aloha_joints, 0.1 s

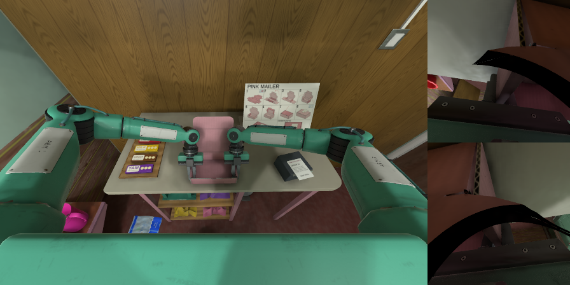R joints 70 28 -98 92 102 -89 62, 444 -105 877, -56 -1 -83, 2 -100 0, 9. L joints 82 26 -115 94 112 -76 60, 441 105 874, -53 0 -85, 1 -100 0, 9. Torso joints 721. Base. Head 0 50. Camera 121 0 1508, 65 0 -76, 0 -100 0
[1.439, 0.452, -2.013, 1.632, 1.955, -1.318, 1.053, 0.09, 1.229, 0.490, -1.712, 1.600, 1.785, -1.557, 1.079, 0.08, 0.721, 0.000, 0.000, 0.000, 0.001, 0.871]

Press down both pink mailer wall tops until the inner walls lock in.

[1.400, 0.429, -2.008, 1.552, 2.019, -1.372, 0.990, 0.45, 1.206, 0.466, -1.713, 1.528, 1.836, -1.594, 1.031, 0.45, 0.718, 0.000, 0.000, 0.000, 0.001, 0.871]
